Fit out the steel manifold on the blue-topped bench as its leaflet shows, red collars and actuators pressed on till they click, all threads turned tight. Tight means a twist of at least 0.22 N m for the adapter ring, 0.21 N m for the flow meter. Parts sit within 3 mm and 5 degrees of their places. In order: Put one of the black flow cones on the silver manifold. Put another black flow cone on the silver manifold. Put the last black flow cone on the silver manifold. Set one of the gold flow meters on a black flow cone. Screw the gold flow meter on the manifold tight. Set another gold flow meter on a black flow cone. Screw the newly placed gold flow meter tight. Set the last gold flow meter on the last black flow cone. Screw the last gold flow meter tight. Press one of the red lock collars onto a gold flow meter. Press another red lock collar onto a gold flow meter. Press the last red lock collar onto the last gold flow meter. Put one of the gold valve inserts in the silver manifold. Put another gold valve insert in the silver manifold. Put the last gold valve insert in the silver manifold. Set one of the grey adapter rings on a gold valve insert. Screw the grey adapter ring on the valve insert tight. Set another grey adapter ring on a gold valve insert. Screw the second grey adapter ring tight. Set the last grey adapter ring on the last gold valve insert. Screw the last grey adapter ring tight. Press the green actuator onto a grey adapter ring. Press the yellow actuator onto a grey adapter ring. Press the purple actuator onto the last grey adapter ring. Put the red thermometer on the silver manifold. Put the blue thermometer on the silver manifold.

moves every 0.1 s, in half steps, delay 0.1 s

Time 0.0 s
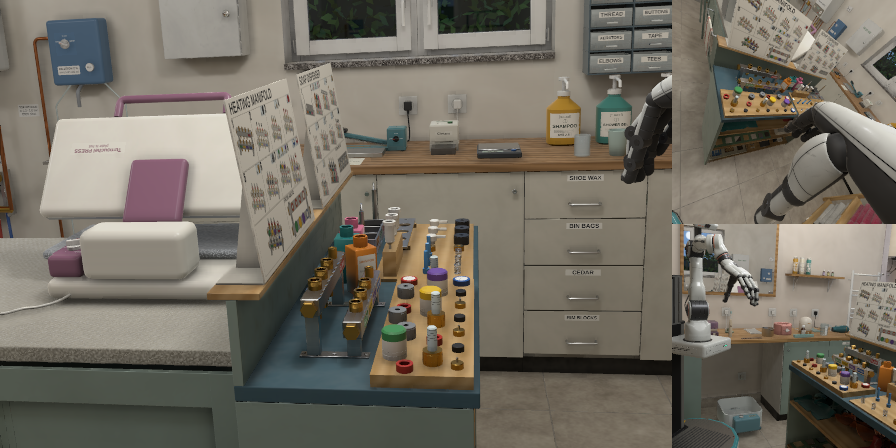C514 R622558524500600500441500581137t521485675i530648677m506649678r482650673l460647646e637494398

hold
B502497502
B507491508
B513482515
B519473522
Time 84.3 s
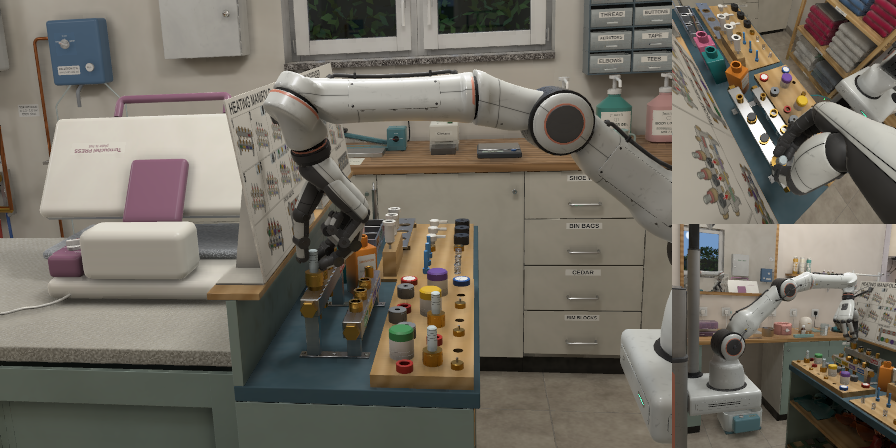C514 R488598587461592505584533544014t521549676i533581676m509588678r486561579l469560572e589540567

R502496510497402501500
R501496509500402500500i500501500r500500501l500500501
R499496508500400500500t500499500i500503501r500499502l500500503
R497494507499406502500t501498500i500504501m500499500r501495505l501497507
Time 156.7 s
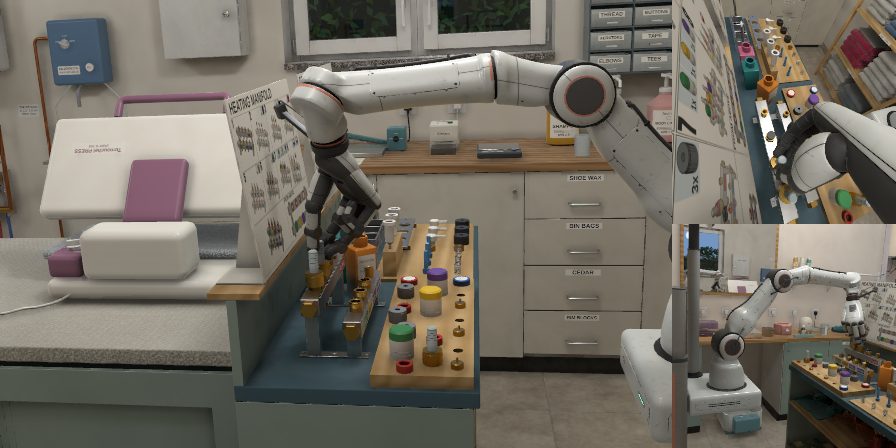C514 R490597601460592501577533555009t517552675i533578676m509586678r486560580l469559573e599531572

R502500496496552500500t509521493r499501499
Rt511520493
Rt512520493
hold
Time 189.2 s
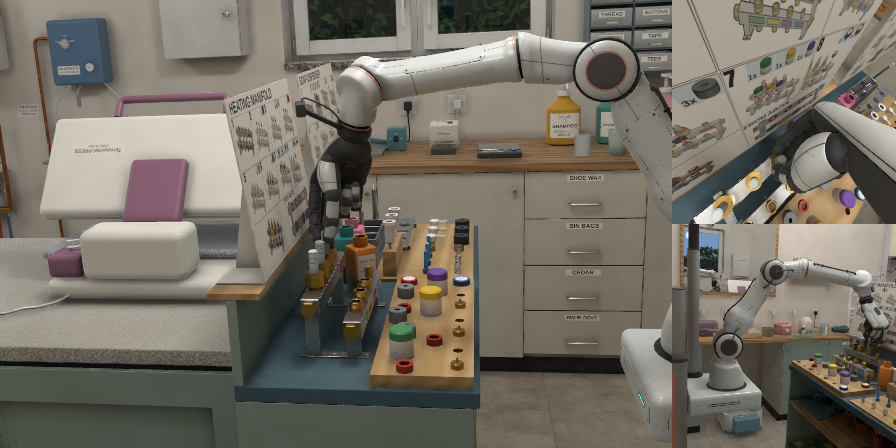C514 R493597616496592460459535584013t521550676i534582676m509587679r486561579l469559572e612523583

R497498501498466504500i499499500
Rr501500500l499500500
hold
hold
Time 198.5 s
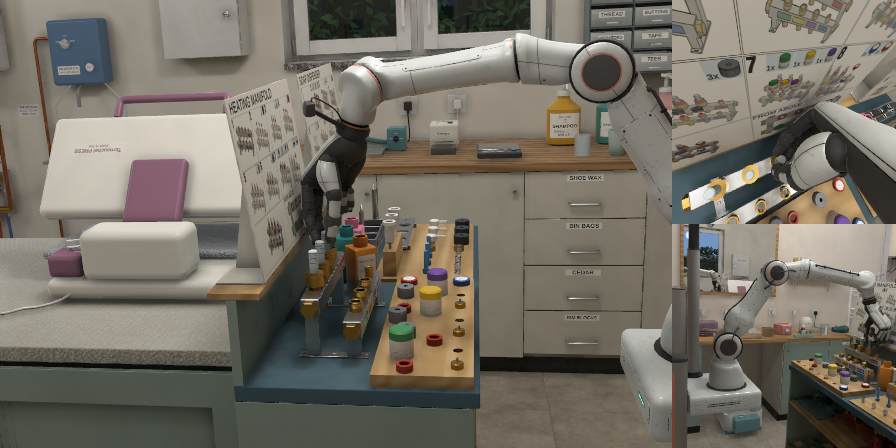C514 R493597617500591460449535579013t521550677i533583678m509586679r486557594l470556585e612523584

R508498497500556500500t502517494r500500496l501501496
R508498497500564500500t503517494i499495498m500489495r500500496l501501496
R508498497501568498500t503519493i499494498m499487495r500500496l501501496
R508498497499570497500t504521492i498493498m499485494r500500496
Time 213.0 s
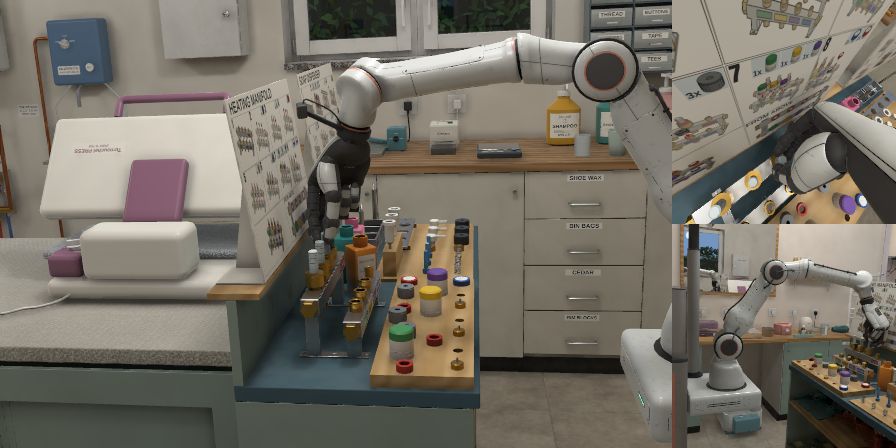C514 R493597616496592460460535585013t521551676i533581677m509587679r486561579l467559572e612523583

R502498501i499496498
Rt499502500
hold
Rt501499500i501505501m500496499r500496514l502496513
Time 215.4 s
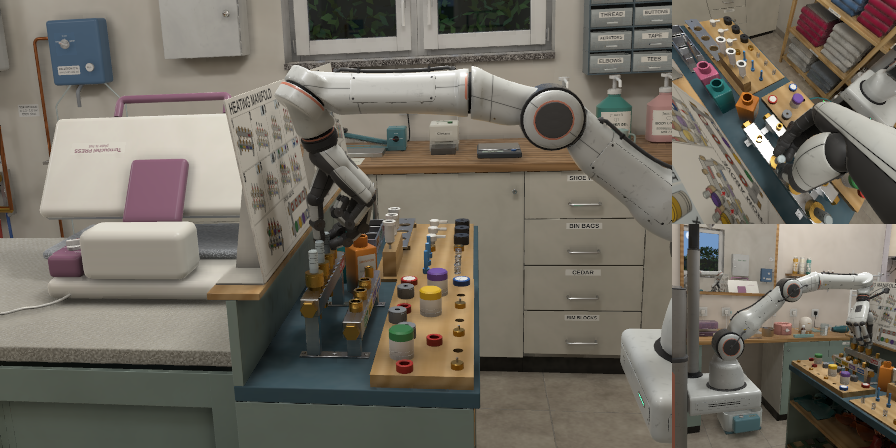C514 R493597616463592512590533528006t515555675i533581676m508585677r486561579l469560572e589540578

R501500507499492502500t497499500i499498500m500504501
R501500509502454496500t498499500i499499499m500505501
R500500511508414490500t499498499i500500499m501506501
R501498509511398489500t500498499i500501499m501505500
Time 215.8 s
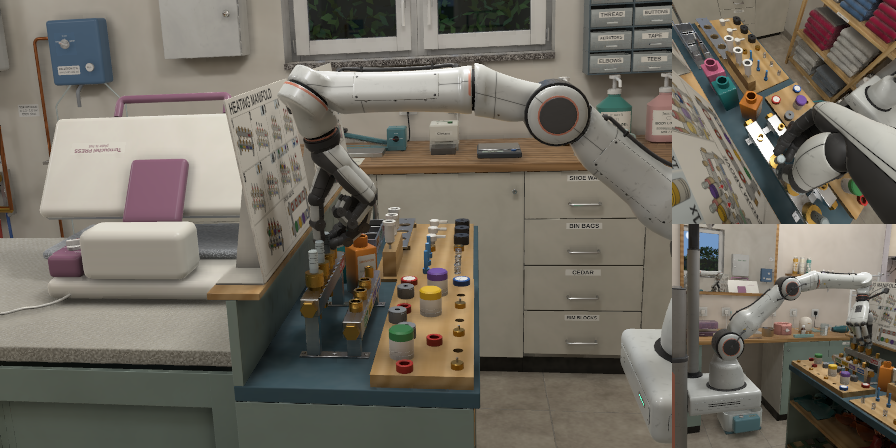C514 R493597616463593504582530548010t513553675i533582676m508586677r486561579l469560572e595534577

R503496503514398493500t502493500i500506500m500506500r500499502l500499502
R501496503515402495500t505486501i500511501m500508500
R502494501516404498500t507486502i501509502m500505501r500497509l501497507
R502494501518406499500t505492502i501506502m500501501r500498506l501498504
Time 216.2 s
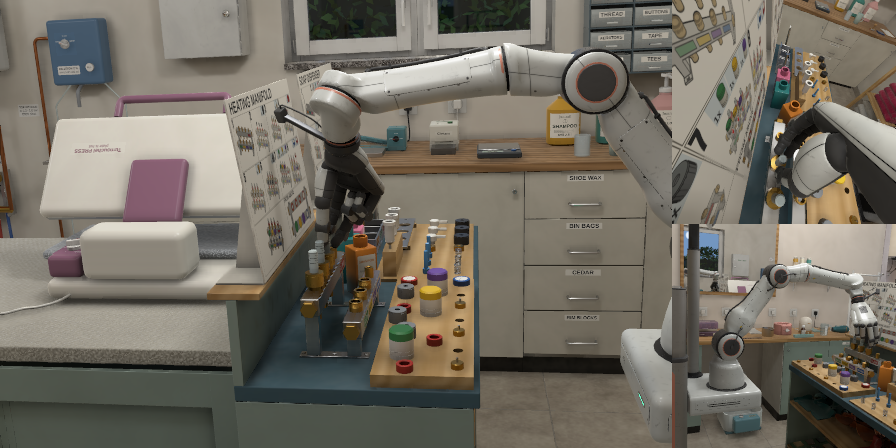C514 R493598616472595488527520594029t517543675i533590677m509595678r486560581l469559574e611523575

R503496499523406501500t503498501m500499500l501498507
R502498496529408503500i500501500r500498505l501499506
R502498494534412506500t501501500l501499506
R504502495534418508500r500499504l500500503
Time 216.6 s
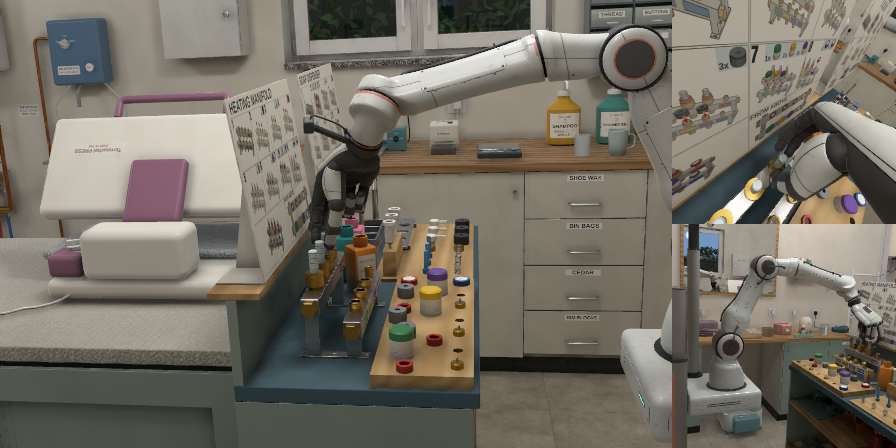C514 R493598616482598489459503591035t521538677i534594678m509594678r486557589l470556582e625516575

R506508496531426509500r500500502l500500501
R507514499524440510500r500501502
R505520498518452510500
R504522500511464509500
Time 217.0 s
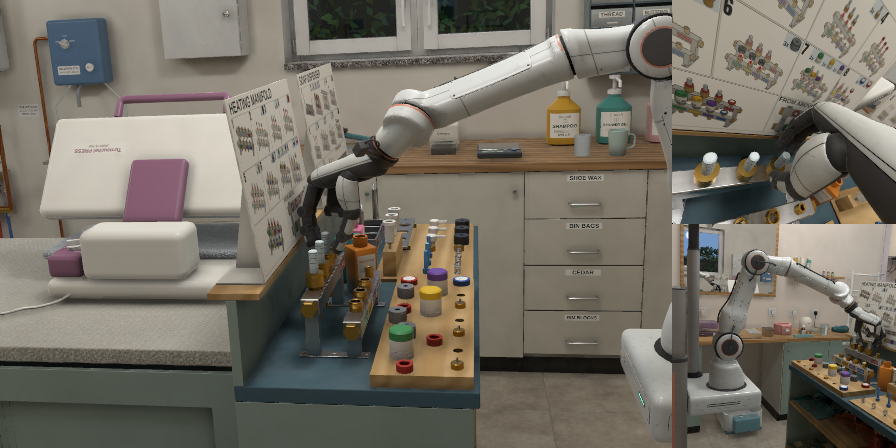C514 R493601615480598500420484557035t521538677i534594678m509594678r486557593l469556584e632514575

R504524502510472508500
R503518503506484507500
R503512503
hold
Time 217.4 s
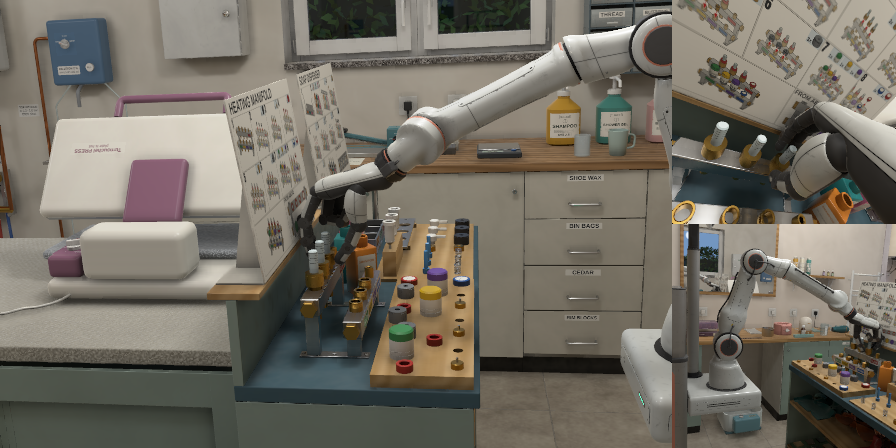C514 R493605615476597502412477541035t521538677i534594678m509594678r486557593l469556584e632513576

hold
hold
R503498499t500505500i500495500m500495500
R503498499500502500500i500490500m500490500
Rt500505500i500495500m500495500
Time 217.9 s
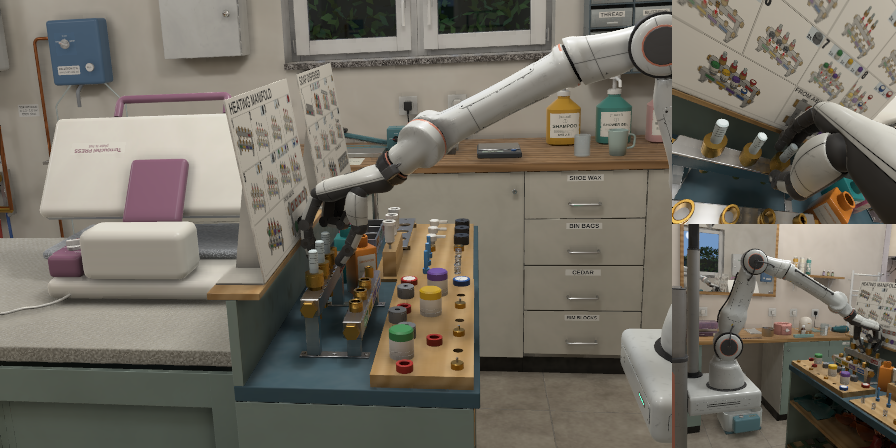C514 R494606616475597502412477542033t521539677i534593678m509594678r486557593l469556584e632513576

R503498499500502500500t501500500i500499500m500499500
R503500497498508499500t501513497i499496498m500495497r500500499l501500499
R503500497498512499500t502524492i498489496m499488494r500500496l501501496
R503500499500516500500t503532488i497484494m499482492
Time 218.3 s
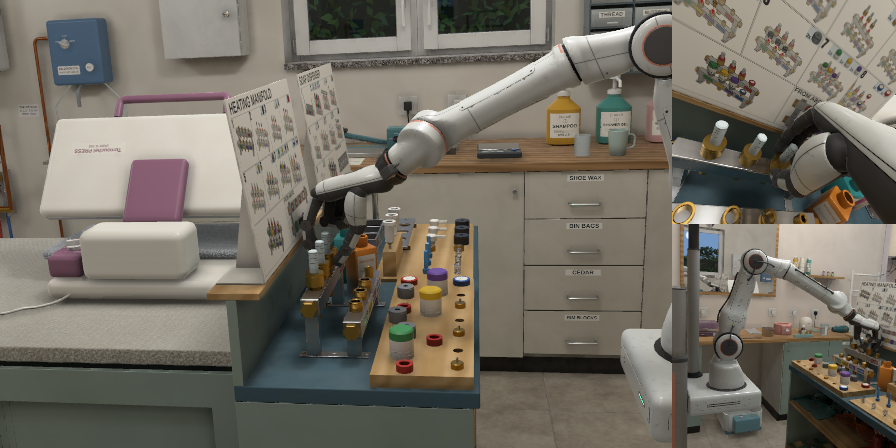C514 R494606615476597502414477546025t521544676i534589678m509591678r486557593l470556584e632513575

R503498499502518501500r500500496l501501496
R503498499502520501500t503527491i497486496m500484494r500500496l501501497
R503498499500526500500t503520494i498489497m500486495r500500496l501501497
R501498498500538500500r500501496l500501497
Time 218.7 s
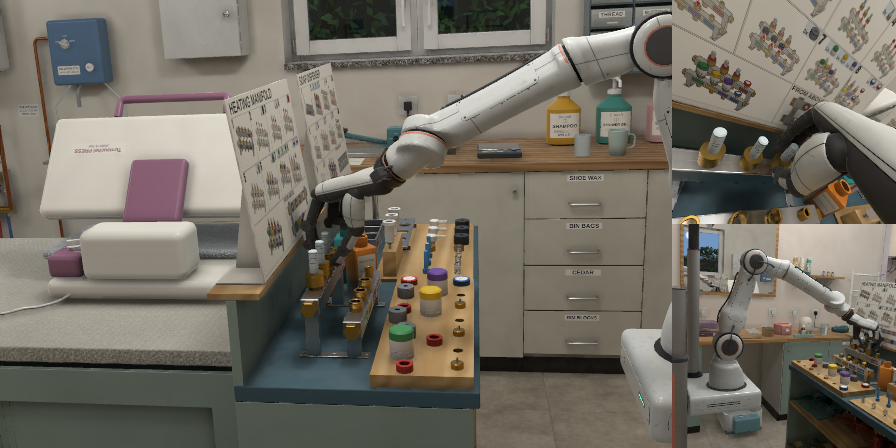C514 R493606615476597506421477557023t519546676i534588678m509591678r486557587l470557579e631514574

R501498498500548500500t506523493i498488497m499484494r499501496l500500497
R501498498502554501500t508526492i497488496m499482493r499501496l500501497
R501498498502556501500t509529490i497487495m499481492r499501496l500501497
R501498498500558500500t510528491l500501497
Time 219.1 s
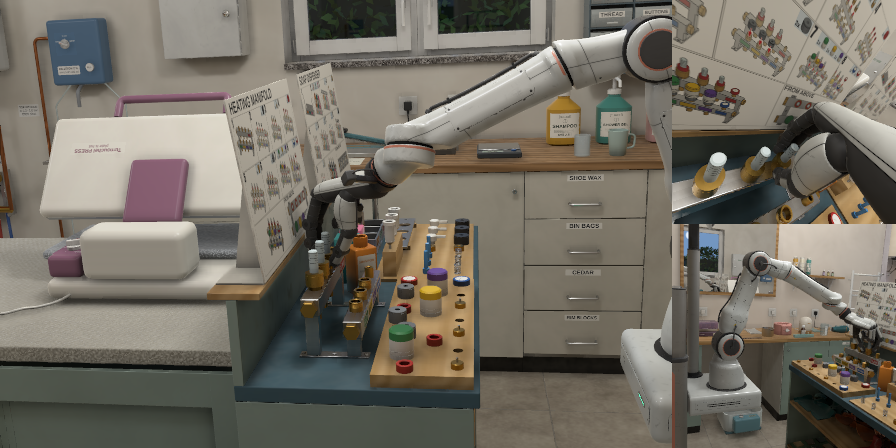C514 R493606615479597514447477582022t517546675i534586678m510592679r486558582l469558575e623516571

R503500499500554500500t511527491i497488496r500502498l500501498
R504498500500536500500t513526491i497489496r500502499
hold
Rt515525492r499502499
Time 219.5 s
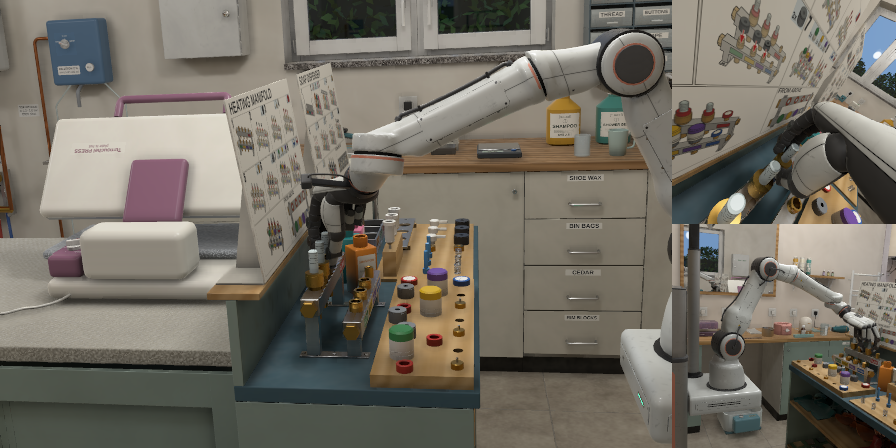C514 R492606615484597520473476593022t514546675i534586677m510593679r486559580l469560573e615520570

hold
Rt512519495i498492498m498485494
R508498501500502500500t504507498i499497499m499495498r500499500
Rt500499500i500501500m500501500
R507498503500500500500
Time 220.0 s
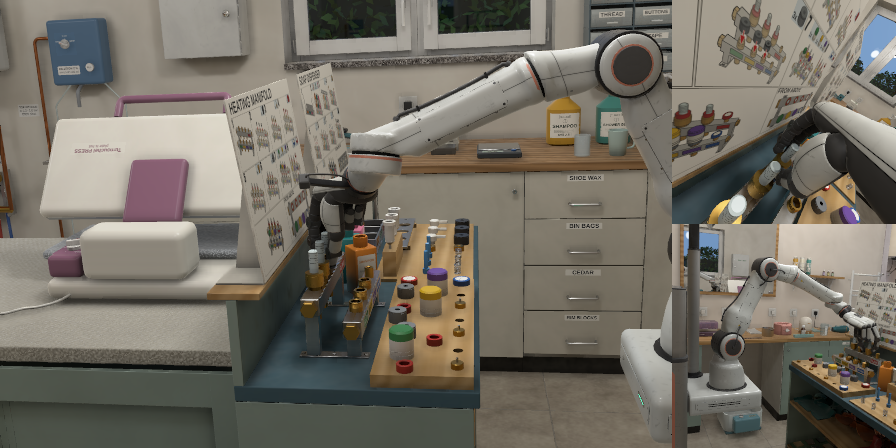C514 R493606615484597520473476593024t515546675i535588678m510593679r485560579l469560572e615520569

R506494502t500498500i499500499m501502500
R504476502t499498500i499501499m500502500
R503452499t499497500i499502499m500504500
R503424499t500497500
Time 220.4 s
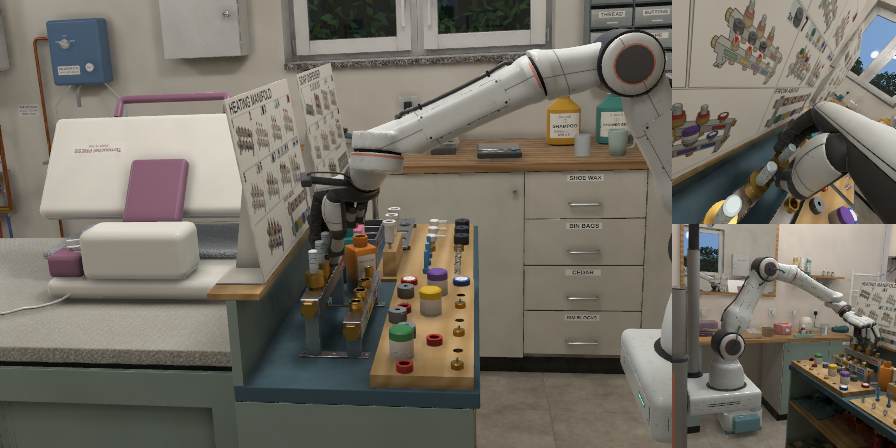C514 R493602615484597520473476593029t515543675i534590677m510596679r486560580l469560572e617519570

R507414494498502499500t502497500i500503500m500501499r500499502l501498503
R531438472494508498500t504498501i500503501m499498499r500499505l500498504
R555476447493516495500t505499501r500498510l501497508
R566520436492520494500t504499501l500499505
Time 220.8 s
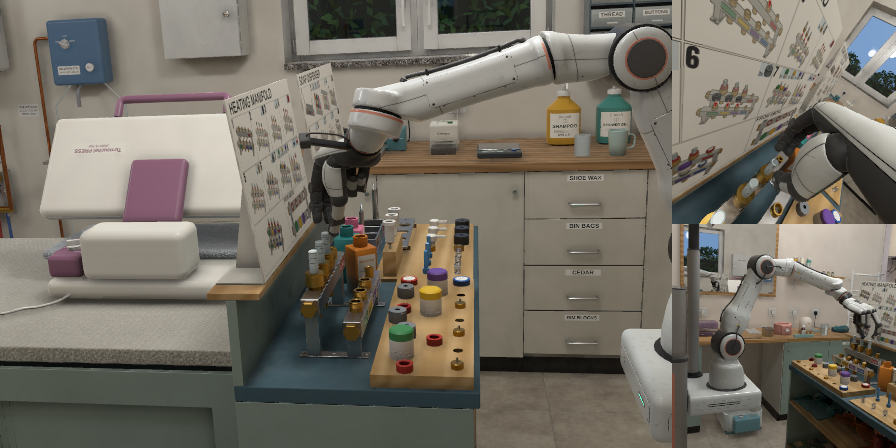C514 R496589612485597519476478595034t516540676i534593677m510597679r486559582l469558575e621517569

R567552433490522494500t503499500r500499506l500500504
R568566435488522493500r500500503l501500502
R571568434488522493500m500499500r500500503l501500502
R571568434486522492500r500500503l501500502
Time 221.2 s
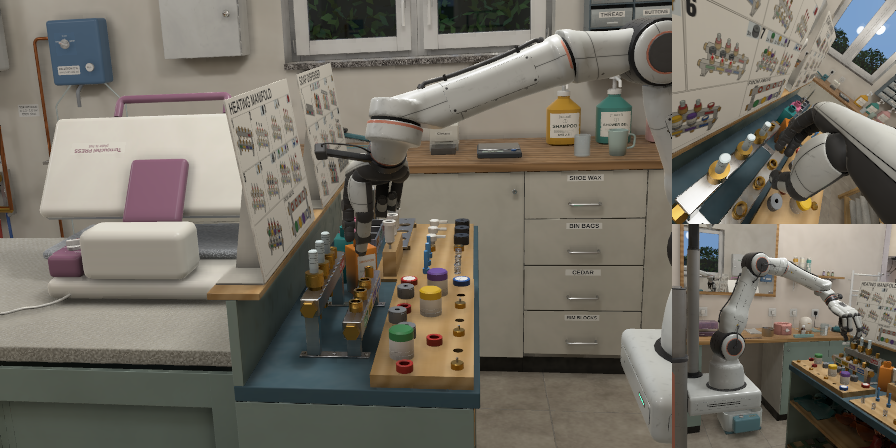C514 R512599596491599513493486599036t521538676i534594678m509596678r486557591l469557581e626515565

R571566434486520492500l500500502
R572566432488522493500
R570564436489522491500l500499501
R564562440489520491500l501499501
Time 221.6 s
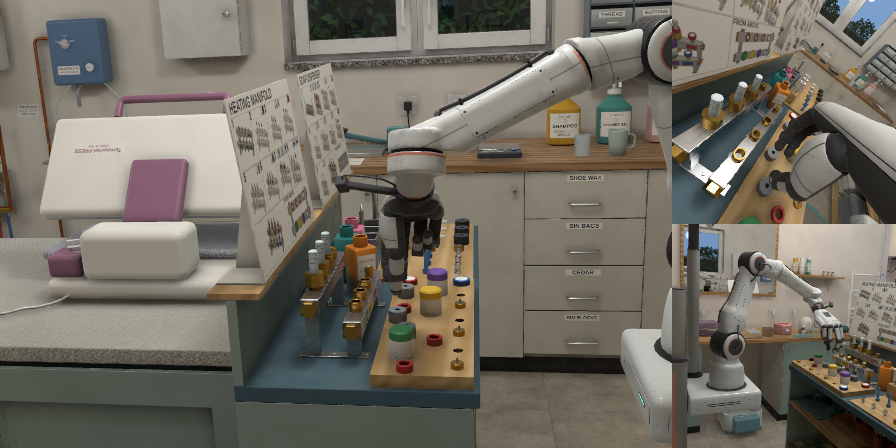C514 R526611583495600507507493600035t521538676i534594678m509595678r486557594l469557583e628515563

R557556448488516493500
R541546465492510494500
R525536482494506498500
R511520494
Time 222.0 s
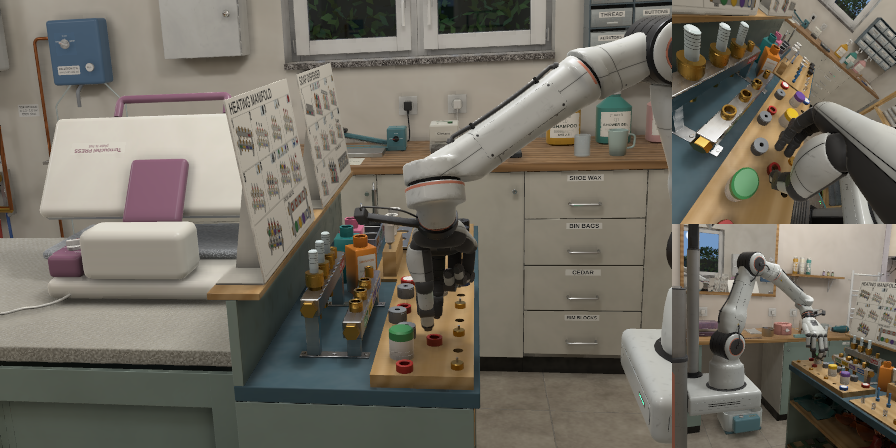C514 R538624571500600501519499598035t521538676i534594678m509595678r486557594l470556584e627515561

hold
R501500503
hold
hold
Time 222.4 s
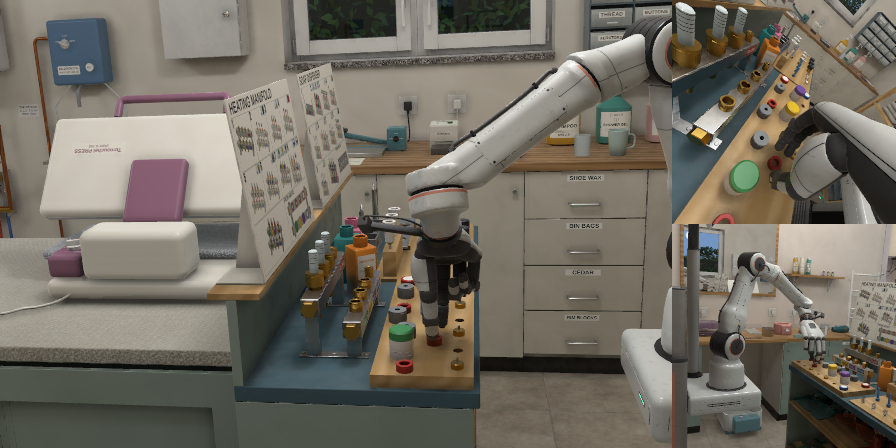C514 R539626571500600500520500598035t521538676i534594678m509595678r486557594l470556584e627515561

hold
R502510501
R501522503
R503526503501500498500
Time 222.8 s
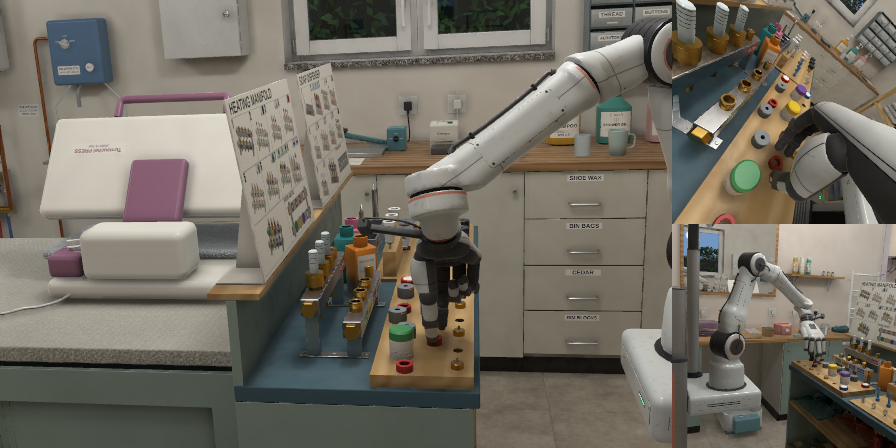C514 R539628571500600500520500598035t521538676i534594678m509595678r486557594l470556584e625516560

R504520502
R502510501
hold
Rt501500501
hold
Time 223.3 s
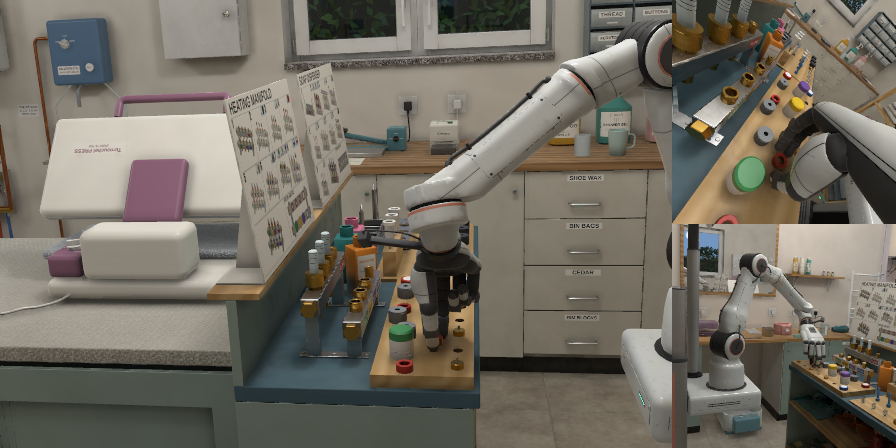C514 R539631571501600500520500598035t521539677i534594678m509595678r486557594l470556584e624516560

Rt501501500i500497500m500496499
Rt501505500i500495500m500494500
hold
Ri500495500m500495500
Rt501506500i500495500m500494500
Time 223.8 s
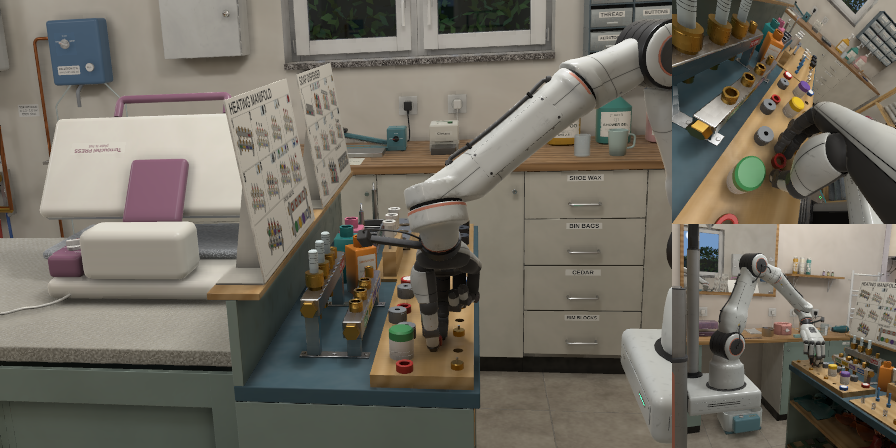C514 R539631571501600500520500598028t521540677i534589678m509588678r486557594l470556584e624516560

Rt501507500i500495500m500494500
Rt501508499i500495500m500495500
Rt501509499i500495500m500494500
Rt501506499i499499500m500499500
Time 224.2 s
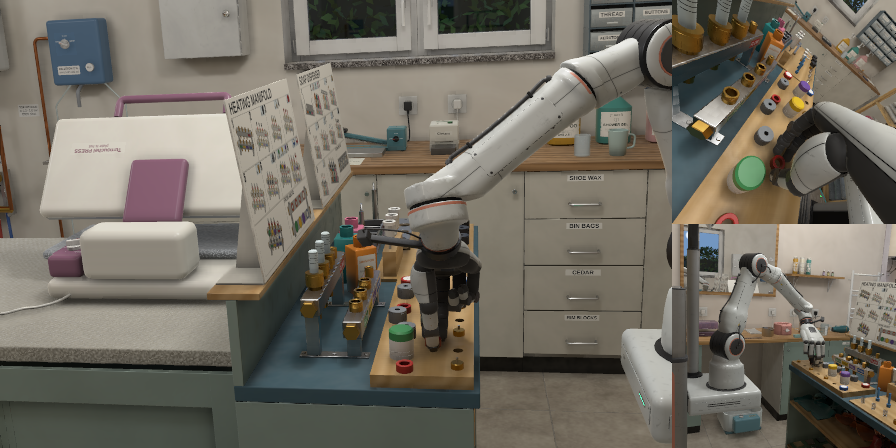C514 R539631571501600500520500598021t521541678i534584678m509583679r486557594l470556584e624516560

Rt501514497i499496499m499496498r500500498l500500499
Rt502522494i498493497m499492496r500500496l500500496
Rt503529491i498489496m499489495r500500496l501501496
Rt503527491r500500496l501501496
